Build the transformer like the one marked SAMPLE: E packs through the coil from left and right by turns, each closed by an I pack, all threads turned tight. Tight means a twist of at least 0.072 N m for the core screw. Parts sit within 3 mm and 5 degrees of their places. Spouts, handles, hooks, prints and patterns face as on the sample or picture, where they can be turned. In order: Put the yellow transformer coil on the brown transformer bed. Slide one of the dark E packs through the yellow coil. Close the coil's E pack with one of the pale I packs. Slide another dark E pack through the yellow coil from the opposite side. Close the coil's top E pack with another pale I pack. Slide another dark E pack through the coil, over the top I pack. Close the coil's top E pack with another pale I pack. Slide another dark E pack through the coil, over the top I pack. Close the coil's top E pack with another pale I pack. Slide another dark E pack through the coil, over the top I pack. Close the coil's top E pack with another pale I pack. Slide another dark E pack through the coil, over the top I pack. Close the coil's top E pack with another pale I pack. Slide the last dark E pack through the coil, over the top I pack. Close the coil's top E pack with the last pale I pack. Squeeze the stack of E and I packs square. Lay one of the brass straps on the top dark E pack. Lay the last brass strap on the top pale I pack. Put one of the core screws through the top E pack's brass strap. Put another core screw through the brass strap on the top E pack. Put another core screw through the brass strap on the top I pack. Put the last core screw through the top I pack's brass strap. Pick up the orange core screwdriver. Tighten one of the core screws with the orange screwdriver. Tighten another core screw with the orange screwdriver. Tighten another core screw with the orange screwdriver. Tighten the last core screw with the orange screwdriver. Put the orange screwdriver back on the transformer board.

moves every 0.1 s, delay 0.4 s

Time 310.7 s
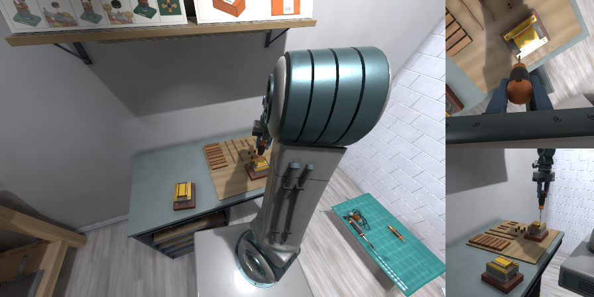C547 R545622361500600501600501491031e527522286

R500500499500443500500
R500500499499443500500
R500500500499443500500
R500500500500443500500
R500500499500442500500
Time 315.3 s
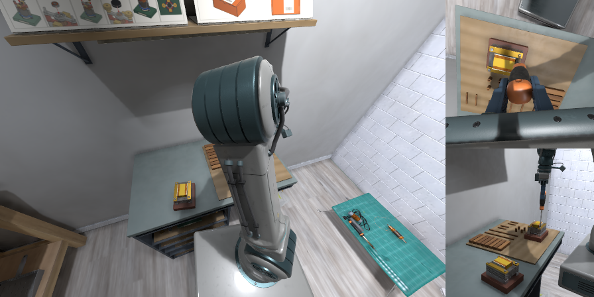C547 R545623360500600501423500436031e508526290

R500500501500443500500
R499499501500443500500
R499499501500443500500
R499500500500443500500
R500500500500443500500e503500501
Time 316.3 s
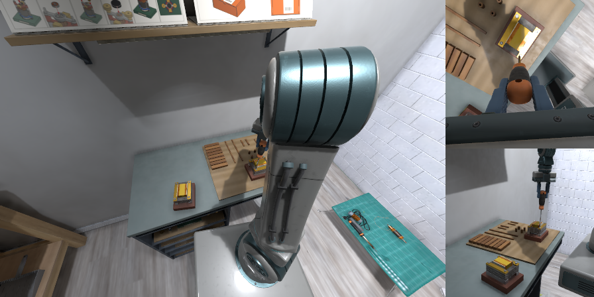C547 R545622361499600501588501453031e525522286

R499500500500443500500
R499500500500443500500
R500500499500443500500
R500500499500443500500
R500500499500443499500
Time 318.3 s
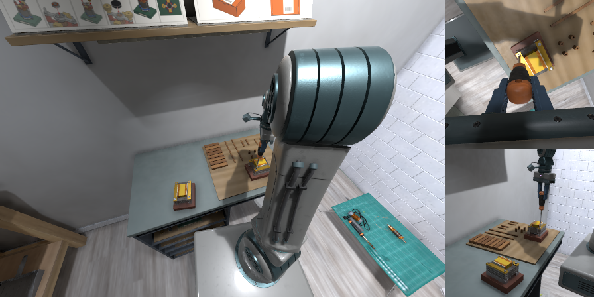C547 R545623361500600500532500595031e527522287

R499503500500559502500
R499503500500559501500
R499503500500559502500
R499503500501559502500
R499503500501559501500
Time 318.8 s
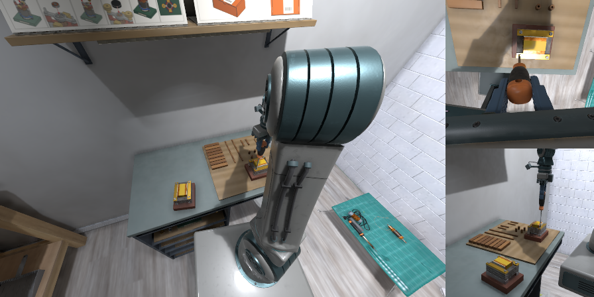C547 R545623361500600500594500534031e526522287

R499503500501560501500e489502502
R499503500501560501500
R499503500501556501500
R499503500501537501500
R500503500501517501500
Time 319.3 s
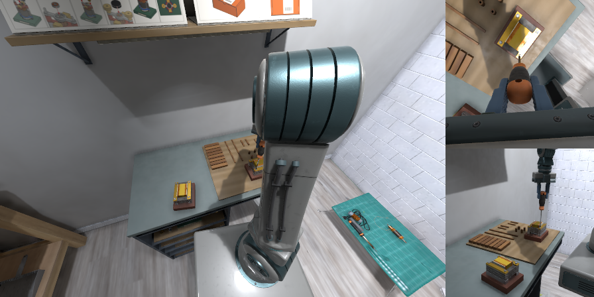C547 R545623361500600500580500440031e523522288

hold
hold
R500493500
R503484501501499500500
R517482506500492501500
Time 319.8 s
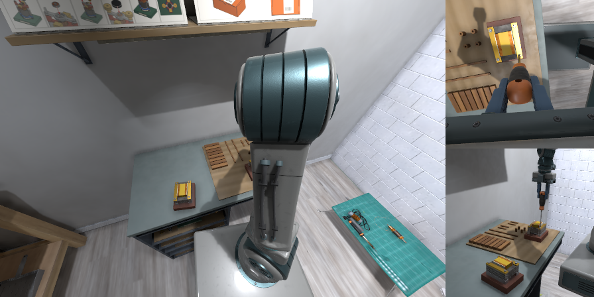C547 R545623361500600500521500402031e518523288

R532489509500485501500
R540500514499483501500
R539502513499484500500
R531501509500487500500
R521501506500487500500
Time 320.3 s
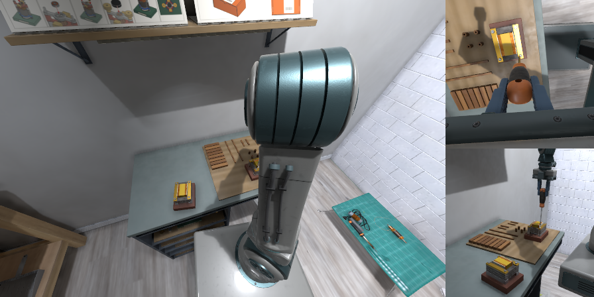C547 R547619362499600501525501403031e521522287

R510500504500475500500e504502507
R503500501500459500500e507499500
R499499500500450500500
R500500499500448500500
R500500500500448500500
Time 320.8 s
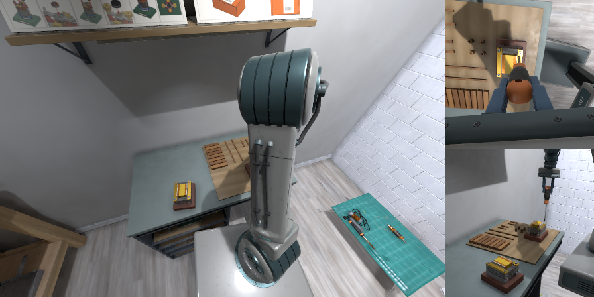C547 R564619367498600500552501415031e521526300

R500500500500448500500
R500499500500448500500
R500500500500447500500
R500500500501447500500
R500500500501448500500
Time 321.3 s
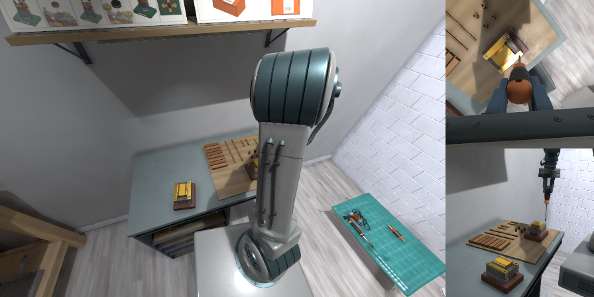C547 R565619367498600500599502484031e527525297

R500499500500448500500e503500499
R500500500500448500500
R500500500500448500500
R501500500500448500500
R501499500500447500500
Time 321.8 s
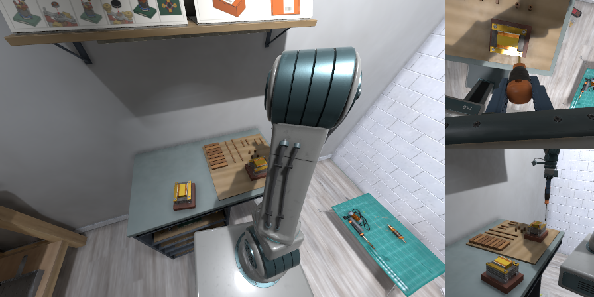C547 R564619367499600500573501568031e530524296

R500500500500447500500
R500500500501448500500
R500500500501451500500
R500500500500468500500
hold
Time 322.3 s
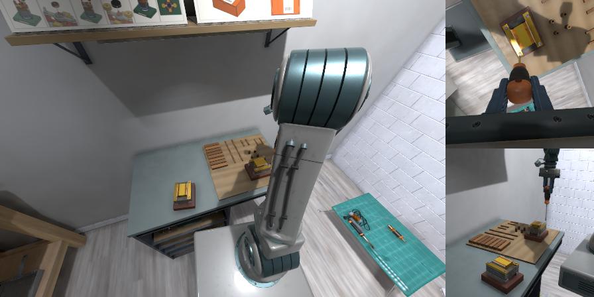C547 R565619367499600499500501600031e532524295

R500499500500498500500
hold
hold
R499503500
R497505500
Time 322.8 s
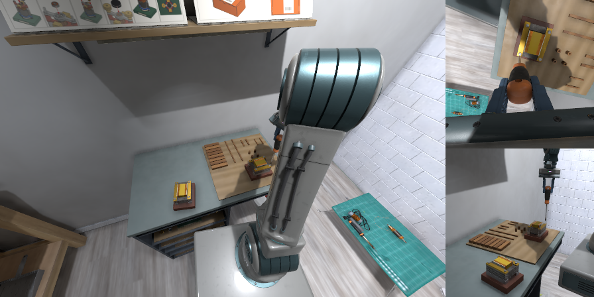C547 R565619367500600500439500580031e534524294

R497505499
hold
hold
hold
R501500500
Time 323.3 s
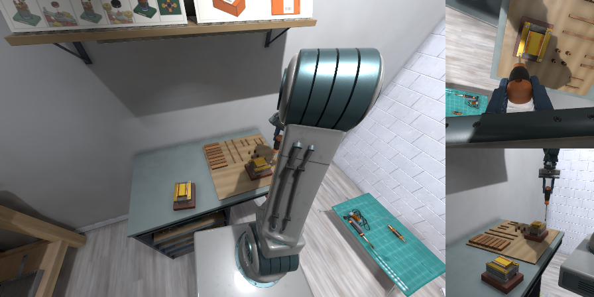C547 R564620367500600500439500579031e534524295

R501501500
R501503500
R500504500
R500505500
R500505500
hold
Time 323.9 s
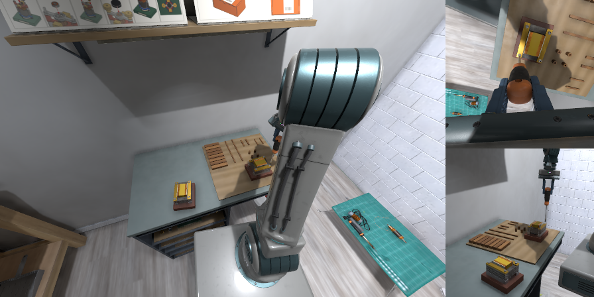C547 R564620367500600500439500579031e534524295

hold
R500504500499522500500
R500504500499544500500e492501505
R500504500499557500500
R499503500499558499500
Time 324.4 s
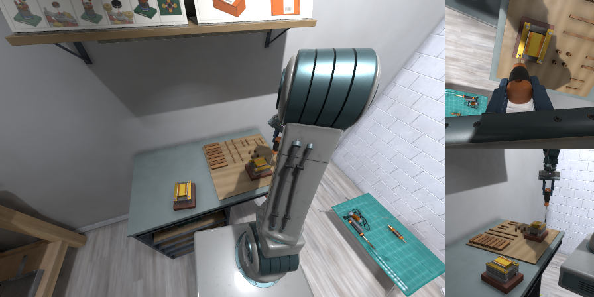C547 R564622367500600500439500579031e534524296

R499503500499558499500
R500503499500558500500
R500503499500558500500
R499503499500559500500
R499503500499559500500e489503507
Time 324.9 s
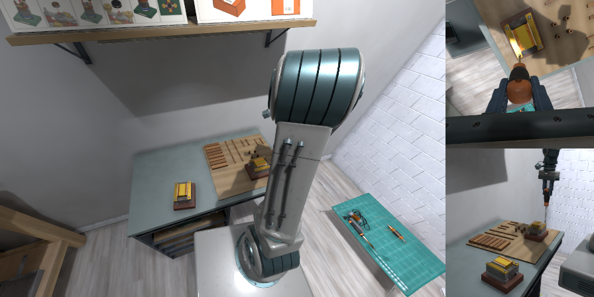C547 R564622367500600500513500599031e531524297

R499503500499558501500
R499503500499558501500
R499503500500558501500
R499503500500558501500
R499503500500558500500e485504508
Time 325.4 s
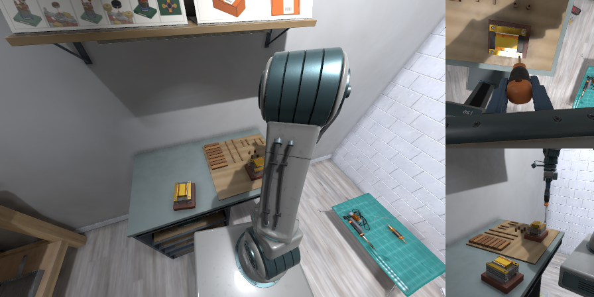C547 R564622367499600500591500542031e528525298

R498503500500559500500
R498503500500559500500
R499503500501558501500
R499503500501558501500e479509512
R499503501500558500500
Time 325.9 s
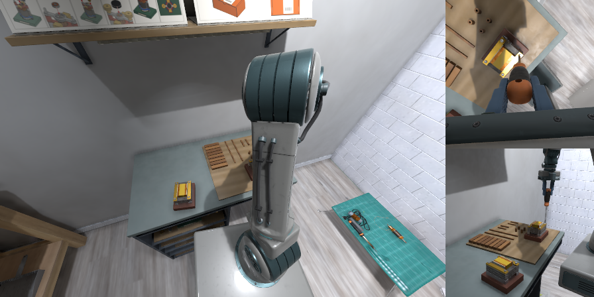C547 R564622367499600500579500438031e521527301

R499503501500558500500
R499503501500558500500
R499504500501559500500e472518517
R499504500500559499500e469522519
R499504500500558499500e470524521
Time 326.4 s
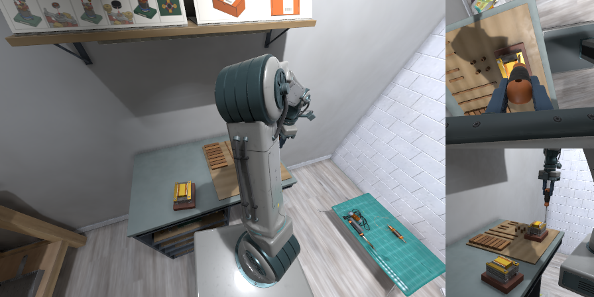C547 R564622367499600500500500400031e513530305

R500504501500558499500
R500504500500555499500
R500504501499536499500
R500504500499515499500
hold
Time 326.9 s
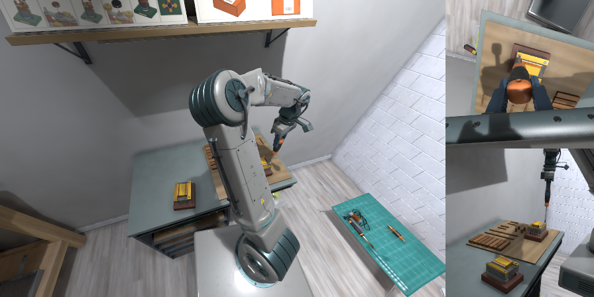C547 R564622367499600501411500455031e497541316

hold
hold
R500500500
R500498500499497499500
R501497500500478499500
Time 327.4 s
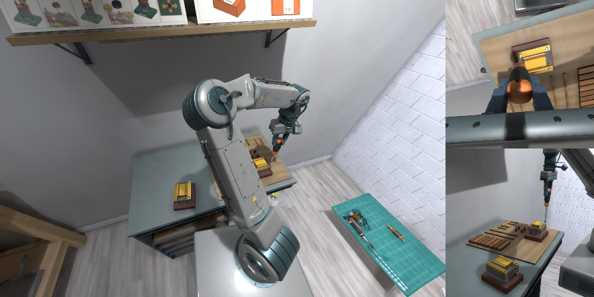C547 R564622367499600501401499485031e494545319

R501498499500457500500
R501499499500445500500
R500500500500443500500e524479481
R499500501500443500500
R500499500500444501500
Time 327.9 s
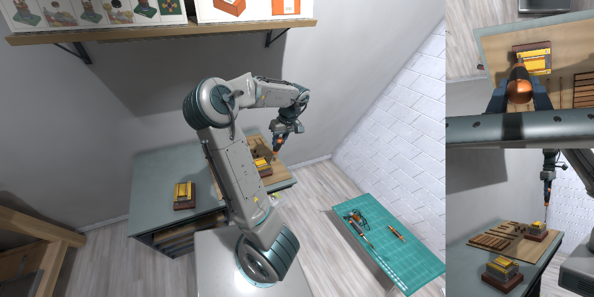C547 R564622367500600500406500467031e495543317

R501499500500444501500
R500499500500443501500
R499499501500443500500
R500499501500443500500e519492490
R500500500500443500500
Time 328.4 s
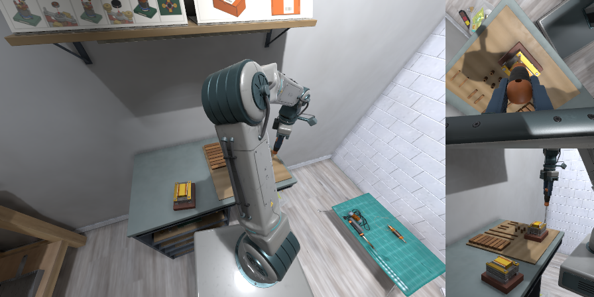C547 R564622367499600501476500403031e507533308

R500500500500443501500
R500500500500443500500
R500500500500443501500
R499500500500443500500
R500500500500443500500e508498497
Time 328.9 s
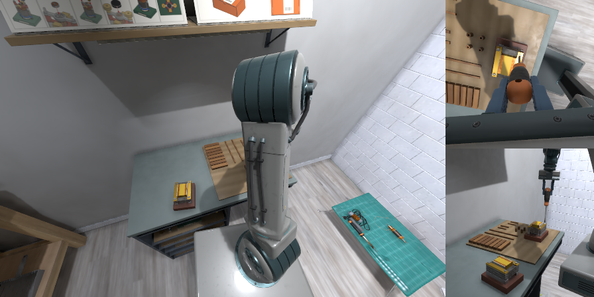C547 R564622367499600500568501427031e519527301

R500500500500443500500
R500500500500443500500
R500499500500443500500
R500499499500443500500
R500499499500443500500
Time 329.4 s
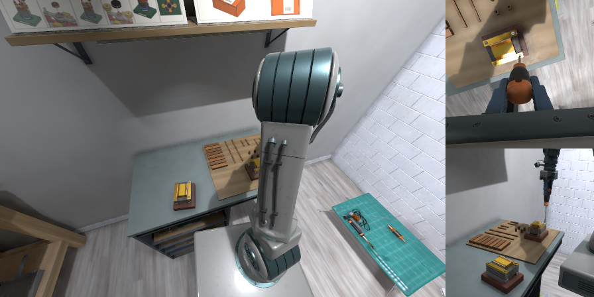C547 R564622367499600500598501517031e526525299

R500500500500443500500
R500500500500443500500
R500500500500447500500
R500502500500465500500
R500505500500489500500
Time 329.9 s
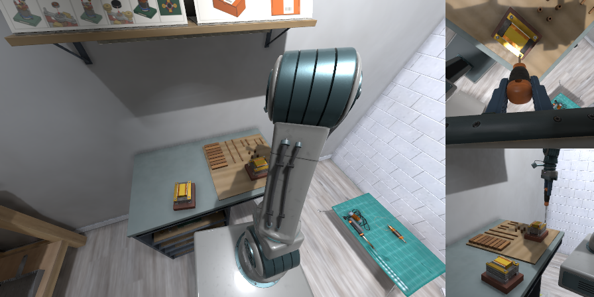C547 R564621367499600500530501595031e531524296

R500504500500519500500e494502505
R500502499500542500500
R499502500499555500500
R499502500499558500500
R500503500499559500500
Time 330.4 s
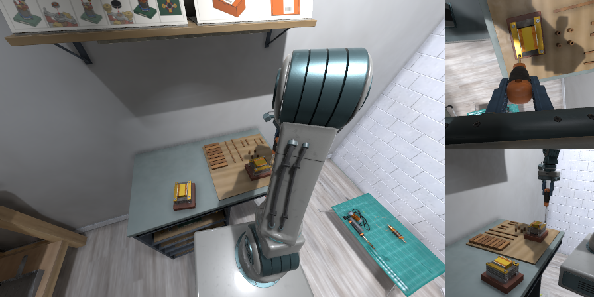C547 R564622367499600500490500599031e532524297

R500503499500559500500
R500503499500558501500
R499503500500558501500e489503506
R499503500499558501500
R498503500499559500500
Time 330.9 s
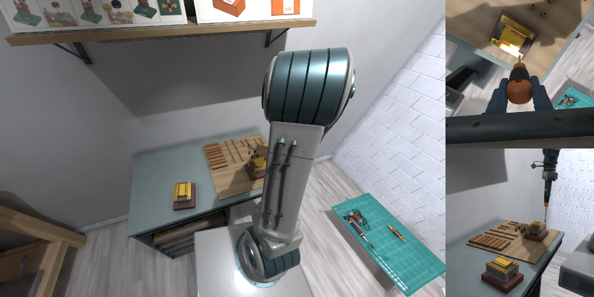C547 R564622367500600500576500565031e529525298

R499503500500559500500
R499503500500558501500
R500503500500558501500e484506509
R499503500500558501500
R499503500500558500500
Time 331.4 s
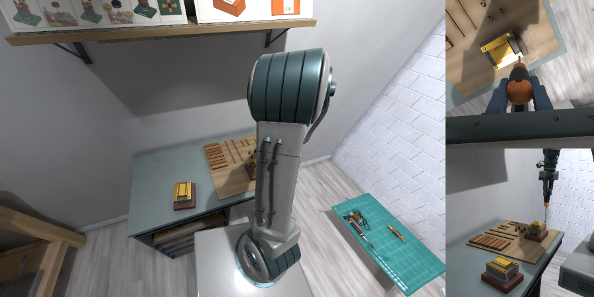C547 R564622367500600500596500472031e523526300

R499503500500558500500e477509512
R499503500500559500500
R499503500500559500500
R499503500500558500500
R499503500500558500500e471519519
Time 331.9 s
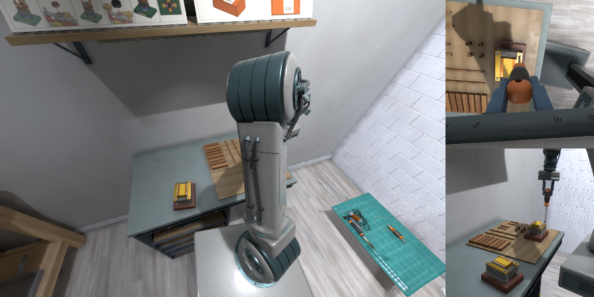C547 R564622367499600500538501408031e517528303

R499503501500558499500
R499503501500559499500
R500503500500559499500
R500503500500555499500
R500503500500536499500
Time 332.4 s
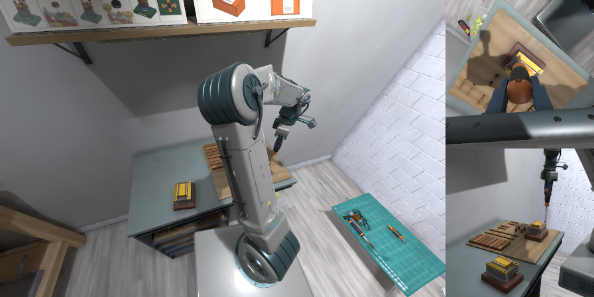C547 R564622367499600501435500424031e502537312

hold
hold
hold
R501503500499501499500
hold
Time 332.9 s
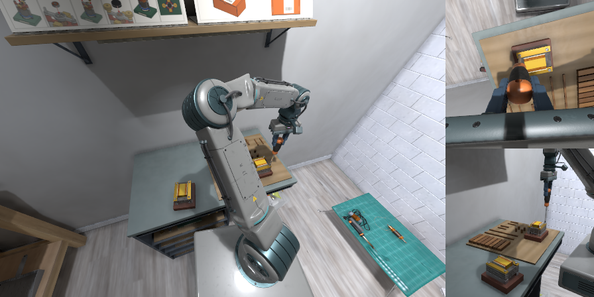C547 R564622367500600501401500484031e494545318

hold
R501500500
R500498500499497499500
R500497500499478499500e505493494
R501498500500458499500
R501499500500446500500
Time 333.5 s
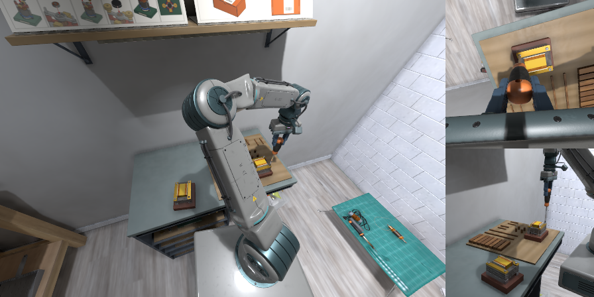C547 R564622367499600501401499485031e494545319

R500500500500443501500
R500500500500443501500
R500499500500443500500
R500499500500443500500e525484484
R500499500500443500500
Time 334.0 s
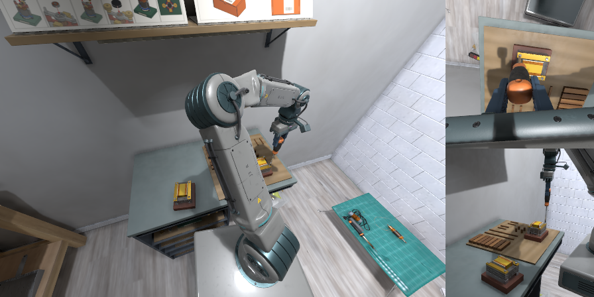C547 R564622367500600500419500441031e499539314

R500500500500443501500
R500499500500443501500
R500499500500443500500
R499499501500443500500e515495493
R500500500500444500500
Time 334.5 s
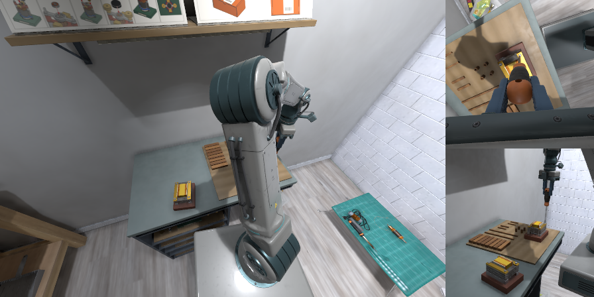C547 R564622367499600501506501400031e512530305

R500500500499444500500
R500500500500443500500
R500500500500443500500
R500500500500443500500
R500500500500443500500
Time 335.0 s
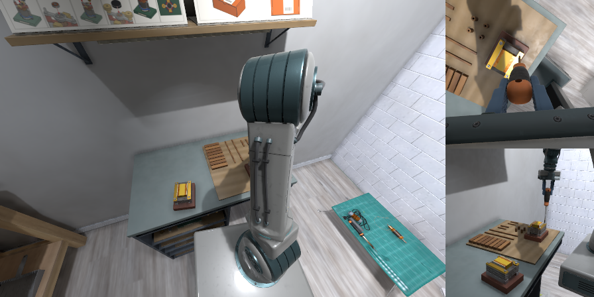C547 R564622367499600500587501450031e522526300

R500500500500443500500e505499498
R500499499500443500500
R500499500500443500500
R501500500500443500500
R501500500500443500500
